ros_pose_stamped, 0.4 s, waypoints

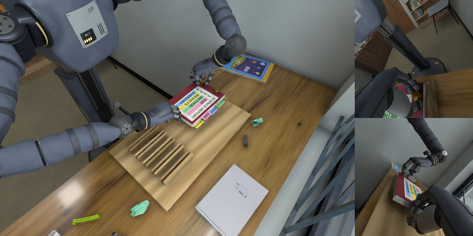R 444 -29 46, 20 46 -87, 34 80 50, 8, tips 15 35 124, 21 58 125, 4 59 125, -12 59 122, -28 61 109. L 472 191 70, 0 0 -100, 97 25 0, 19, tips 16 -29 124, 24 -64 125, 5 -63 124, -10 -43 56, -22 -42 51. Camera 714 -415 630, -33 53 -78, 87 50 -3
right_pose: {position: {x: 0.4444, y: -0.0286, z: 0.0458}, orientation: {x: 0.192, y: 0.947, z: 0.254, w: 0.053}}
right_gripper: {position: 0.0085}
right_thumb: {thumb_x: 0.0152, thumb_y: 0.0348, thumb_z: 0.1241}
right_index: {index_x: 0.0210, index_y: 0.0580, index_z: 0.1252}
right_middle: {middle_x: 0.0040, middle_y: 0.0586, middle_z: 0.1252}
right_ring: {ring_x: -0.0125, ring_y: 0.0592, ring_z: 0.1219}
right_little: {little_x: -0.0279, little_y: 0.0606, little_z: 0.1095}
left_pose: {position: {x: 0.4725, y: 0.1908, z: 0.0696}, orientation: {x: -0.612, y: -0.791, z: -0.001, w: 0.001}}
left_gripper: {position: 0.0193}
left_thumb: {thumb_x: 0.0156, thumb_y: -0.0290, thumb_z: 0.1240}
left_index: {index_x: 0.0244, index_y: -0.0638, index_z: 0.1250}
left_middle: {middle_x: 0.0053, middle_y: -0.0629, middle_z: 0.1241}
left_ring: {ring_x: -0.0099, ring_y: -0.0431, ring_z: 0.0561}
left_little: {little_x: -0.0218, little_y: -0.0418, little_z: 0.0510}

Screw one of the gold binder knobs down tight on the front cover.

right_pose: {position: {x: 0.4442, y: -0.0283, z: 0.0456}, orientation: {x: 0.192, y: 0.947, z: 0.253, w: 0.053}}
right_gripper: {position: 0.0081}
right_thumb: {thumb_x: 0.0153, thumb_y: 0.0353, thumb_z: 0.1237}
right_index: {index_x: 0.0210, index_y: 0.0582, index_z: 0.1253}
right_middle: {middle_x: 0.0040, middle_y: 0.0589, middle_z: 0.1254}
right_little: {little_x: -0.0278, little_y: 0.0606, little_z: 0.1095}
left_pose: {position: {x: 0.4724, y: 0.1912, z: 0.0703}, orientation: {x: -0.240, y: -0.971, z: 0.000, w: 0.001}}
left_gripper: {position: 0.0129}
left_thumb: {thumb_x: 0.0151, thumb_y: -0.0353, thumb_z: 0.1233}
left_index: {index_x: 0.0235, index_y: -0.0634, index_z: 0.1245}
left_middle: {middle_x: 0.0063, middle_y: -0.0603, middle_z: 0.1252}
left_ring: {ring_x: -0.0099, ring_y: -0.0401, ring_z: 0.0661}
left_little: {little_x: -0.0208, little_y: -0.0388, little_z: 0.0600}
